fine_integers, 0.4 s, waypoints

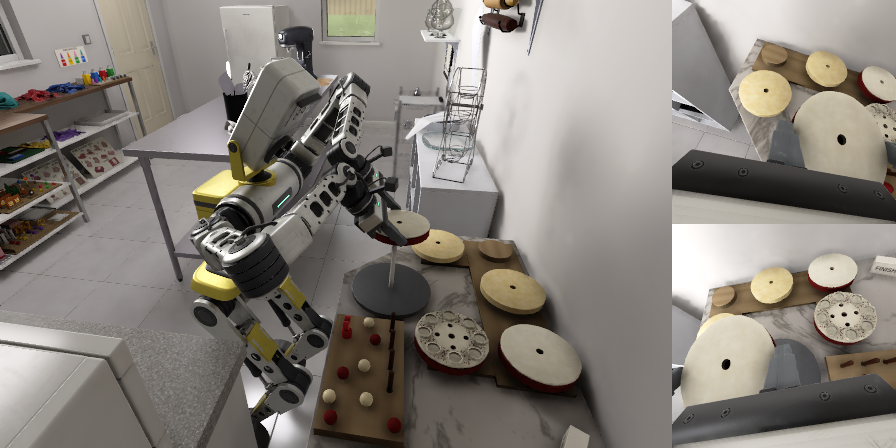R 450 -75 194, 67 17 -72, 25 -97 1, 0. L 410 73 194, 67 18 -72, 26 -97 0, 0. Base. Camera 532 -785 676, -27 80 -53, 95 32 0
44961,-7538,19370,-28075,-3662,-11357,0,40954,7267,19389,-28002,-3619,-11336,0,0,0,0

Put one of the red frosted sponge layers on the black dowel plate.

44927,-7484,19412,-28051,-3669,-11359,27,40947,7237,19429,-28018,-3614,-11358,135,0,1,-240
